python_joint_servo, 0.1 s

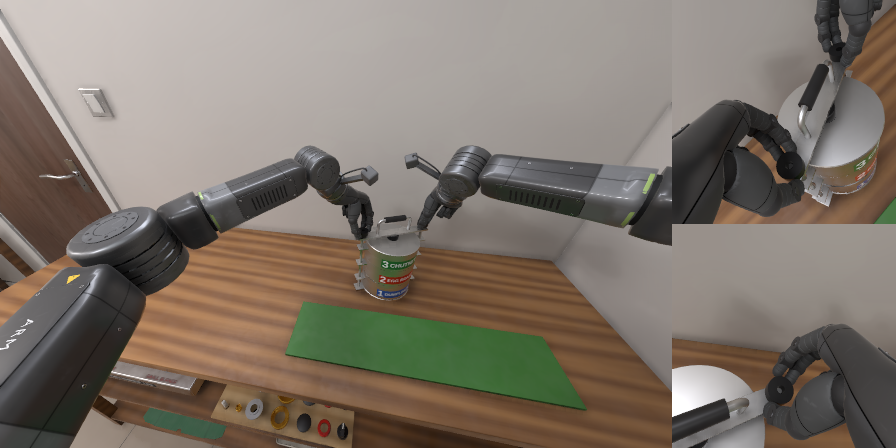R joints -59 140 64 86 76 -64 87, 632 -246 218, 12 21 -97, 85 -53 -1, 26, tips 16 26 125, 23 68 125, 6 66 125, -10 42 57, -22 42 52. L joints 99 11 -83 67 87 -61 30, 595 -74 216, -14 -20 -97, -85 52 1, 26, tips 15 -25 125, 24 -66 125, 6 -66 126, -10 -42 58, -21 -41 53. Torso joints 261. Base. Head -1 29. Camera 119 -2 550, 84 -1 -55, -1 -100 0
right.servo_j([-1.030, 2.440, 1.113, 1.502, 1.330, -1.111, 1.519])
right.gripper.move(0.026)
right.move_thumb(0.016, 0.026, 0.125)
right.move_index(0.023, 0.068, 0.125)
right.move_middle(0.006, 0.066, 0.125)
right.move_ring(-0.010, 0.042, 0.057)
right.move_little(-0.022, 0.042, 0.052)
left.servo_j([1.735, 0.197, -1.444, 1.161, 1.522, -1.073, 0.517])
left.gripper.move(0.026)
left.move_thumb(0.015, -0.025, 0.125)
left.move_index(0.024, -0.066, 0.125)
left.move_middle(0.006, -0.066, 0.126)
left.move_ring(-0.010, -0.042, 0.058)
left.move_little(-0.021, -0.041, 0.053)
torso.move(0.261)
base.move(0.000, 0.000, 0.000)
head.move(-0.009, 0.513)

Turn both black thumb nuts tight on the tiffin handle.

right.servo_j([-1.007, 2.385, 1.062, 1.456, 1.543, -0.888, 1.049])
right.gripper.move(0.028)
right.move_index(0.023, 0.069, 0.125)
right.move_middle(0.006, 0.067, 0.124)
right.move_little(-0.021, 0.041, 0.051)
left.servo_j([1.788, 0.193, -1.526, 1.288, 1.301, -1.129, 1.049])
left.gripper.move(0.031)
left.move_thumb(0.016, -0.023, 0.125)
left.move_index(0.024, -0.069, 0.125)
left.move_middle(0.006, -0.070, 0.126)
